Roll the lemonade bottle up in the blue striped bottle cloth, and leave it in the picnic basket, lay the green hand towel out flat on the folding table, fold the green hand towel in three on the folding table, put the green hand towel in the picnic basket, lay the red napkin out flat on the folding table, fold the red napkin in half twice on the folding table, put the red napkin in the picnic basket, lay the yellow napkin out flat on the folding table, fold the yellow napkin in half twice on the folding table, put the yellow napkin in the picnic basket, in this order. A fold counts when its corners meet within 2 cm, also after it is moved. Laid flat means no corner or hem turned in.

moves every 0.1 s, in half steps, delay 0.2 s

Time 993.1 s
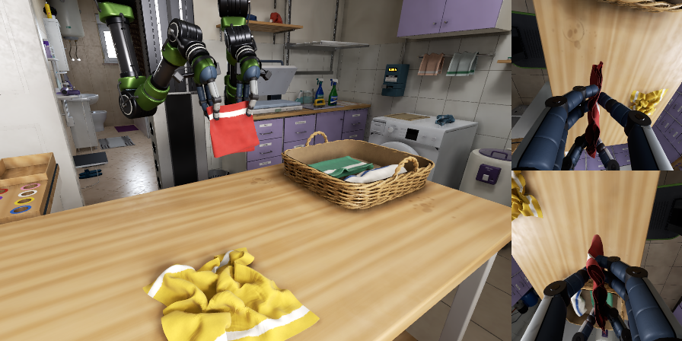C521 R474536441521598493448517583000t500493647i512506648m488506647e396536498 L497536455497597478552482416000t500508647i512494648m488493648e481536551

hold
hold
R498498502
hold
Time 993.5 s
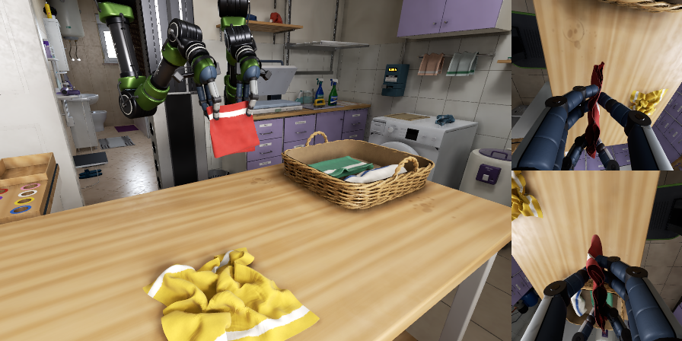C521 R474536440521598493448517583000t500493647i512506648m488506647e396536498 L497536454497597478552482416000t500508647i512494648m488493648e481536551

hold
hold
hold
hold
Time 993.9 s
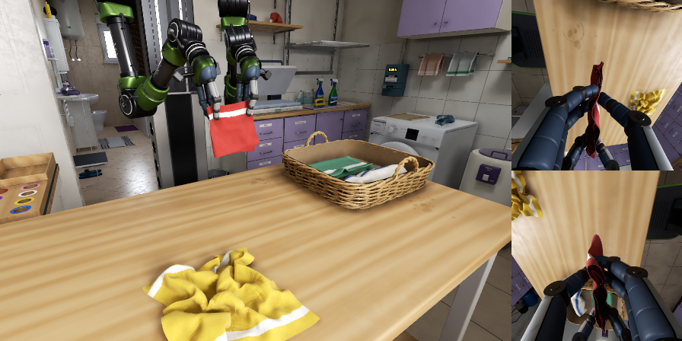C521 R474536441521598493448517583000t500493647i512506648m488506647e396536498 L497536455497597478552482416000t500508647i512494648m488493648e481536551

hold
B500502500
B502509500
B504519500
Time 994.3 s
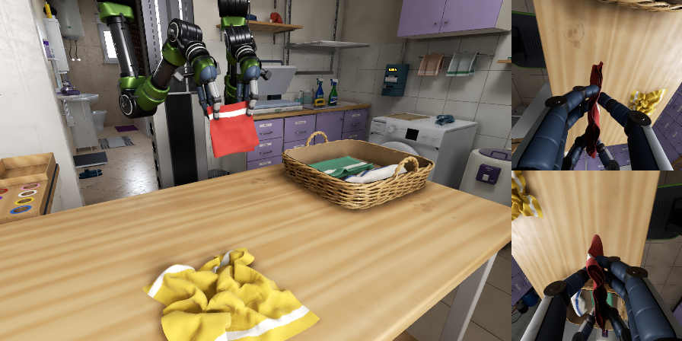C521 R474536440521598493448517583000t500493647i512506648m488506647e396536498 L497536455497597478552482416000t500508647i512494648m488493648e481536551

B505528500
B506537499
B508545499
B510552499
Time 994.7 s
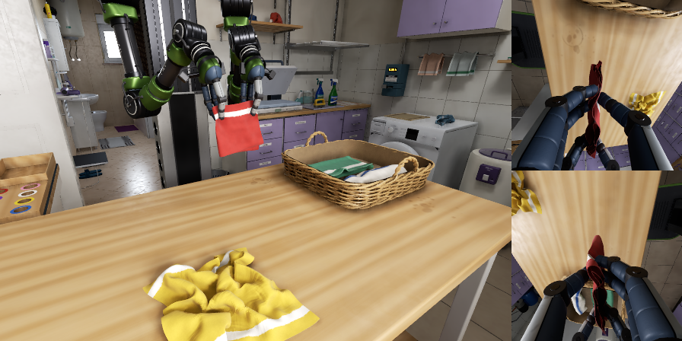C521 R479536442521597493448517583000t500493647i512506648m488506647e403536501 L502536456498598478552482416000t500508647i512494648m488493648e487536553

B510557500
B511561500
B512565499
B513567499
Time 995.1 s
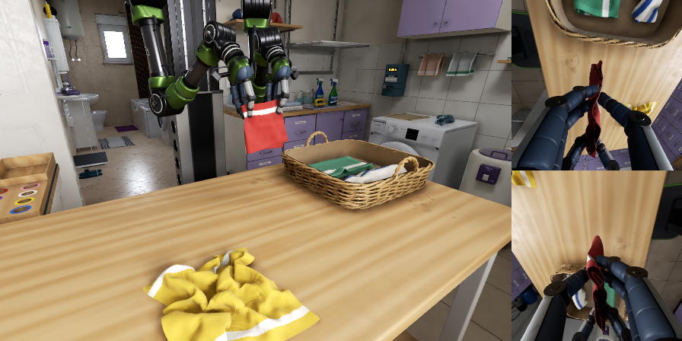C521 R500536451521598493448517584000t500493647i512506648m488506647e422536509 L523536465497597478552482416000t500508647i512494648m488493648e507536561

B512568499
B512568500
B512566499
B512563499
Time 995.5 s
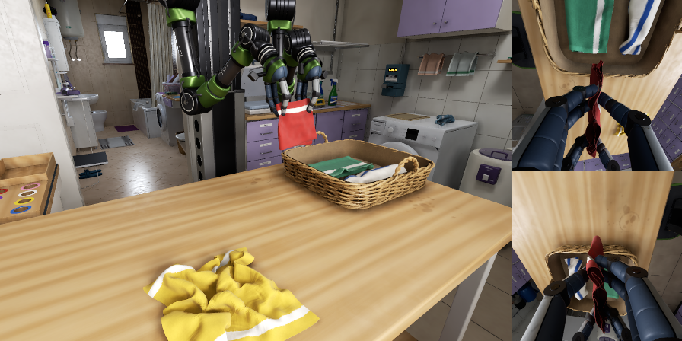C521 R527536461521598493448517584000t500493647i512506648m488506647e449536519 L549536475497597478552482416000t500508647i512494648m488493648e534536571

B510558499
B509553500
L494498501 B508546500
B507538500
